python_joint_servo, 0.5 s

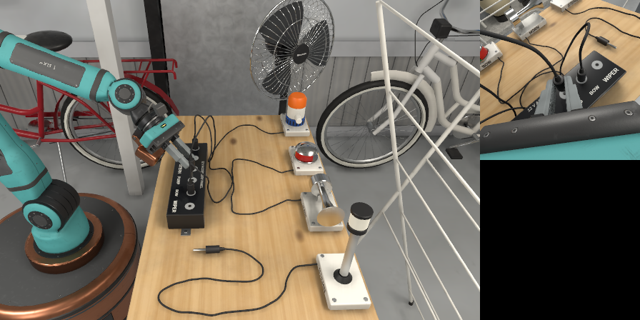R joints 0 -23 132 -41 26 -129, 566 -63 112, 74 -29 -61, -36 -93 0, 16. Camera 802 -805 688, -11 80 -60, 99 14 1
arm.servo_j([-0.003, -0.408, 2.309, -0.713, 0.457, -2.246])
arm.gripper.move(0.016)

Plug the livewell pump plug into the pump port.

arm.servo_j([-0.002, -0.400, 2.351, -0.807, 0.409, -2.140])
arm.gripper.move(0.000)
